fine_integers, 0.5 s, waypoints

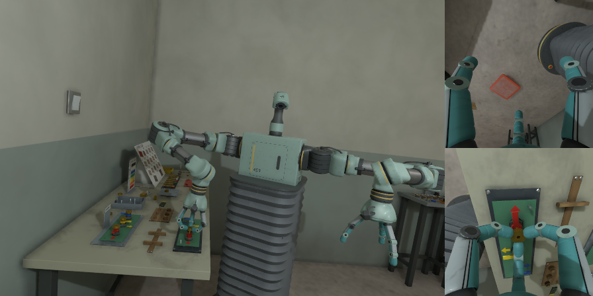R 405 -190 55, 8 -9 -99, -3 -100 9, 20, tips 0 -19 132, 15 8 132, -15 8 132. L 301 423 150, 0 0 -100, 7 -100 0, 142, tips 0 82 147, 71 -41 147, -71 -41 147. Base. Camera 1195 286 488, -90 -43 -11, -44 89 11
40477,-19022,5523,30480,-460,1240,1958,0,-1876,13201,1540,807,13178,-1528,796,13164,30131,42255,15036,31359,1139,19,14210,0,8201,14657,7108,-4107,14653,-7107,-4105,14654,0,0,0

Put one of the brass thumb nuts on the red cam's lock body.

40477,-19022,4523,30543,-477,1364,2161,0,-2079,13195,1630,872,13170,-1652,920,13222,30140,42198,15059,31359,1138,22,14210,0,8202,14656,7109,-4107,14652,-7108,-4105,14653,-10,0,1
